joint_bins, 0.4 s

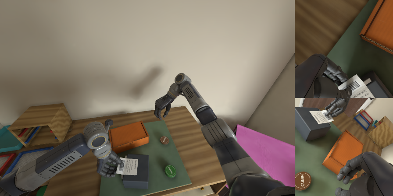R joints 22 75 -40 35 78 -105 -90, 601 -202 166, 0 0 -100, -18 98 0, 13, tips 15 33 124, 24 60 125, 6 61 125, -10 40 67, -21 39 59. L joints 34 64 -82 104 68 -101 142, 402 56 94, -15 -62 -77, -18 -75 64, 3, tips 15 -37 124, 21 -54 126, 4 -56 126, -12 -56 122, -28 -58 109. Torso joints 615. Base. Camera 122 -17 645, 81 -16 -56, -19 -98 0

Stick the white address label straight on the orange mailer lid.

128 128 128 128 128 128 128 33 128 128 128 128 128 128 128 128 128 128 128 128 128 128 128 127 129 131 129 130 126 129 1 128 123 126 127 131 127 128 129 127 128 133 128 128 133 128 128 128 128 128
